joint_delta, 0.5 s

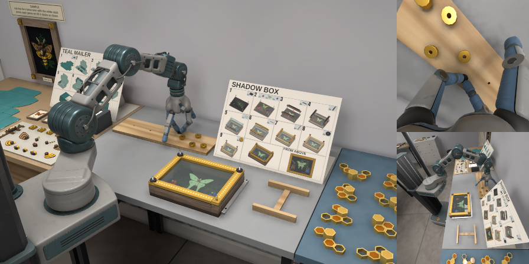R joints -48 41 53 69 0 58 -97, 664 178 35, 0 0 -100, -24 97 0, 4, tips 0 -10 156, 114 0 146, 0 12 156, -114 0 146. Torso joints 575. Base. Camera -345 -940 846, 62 62 -48, 69 -72 -4

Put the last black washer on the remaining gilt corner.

R502533382559498560478496t500507496i487500508m500490493r513500508 B500500500
